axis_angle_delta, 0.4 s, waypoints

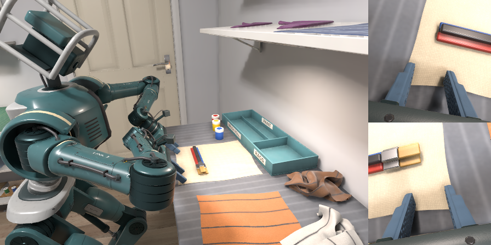R 391 -95 17, 65 1 -76, 1 -100 -1, 42. L 392 101 17, 65 0 -76, 1 -100 1, 41. Base. Camera 345 -774 498, 9 92 -39, 99 -13 -7

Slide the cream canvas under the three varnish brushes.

right position: 0.0 0.4 -0.1; rotation: 0.30 0.95 -0.07 0.2; gripper: 3.0
left position: 0.0 -0.3 -0.2; rotation: -0.36 0.93 0.00 0.7; gripper: 3.0
base: 0.0 0.0 0.0
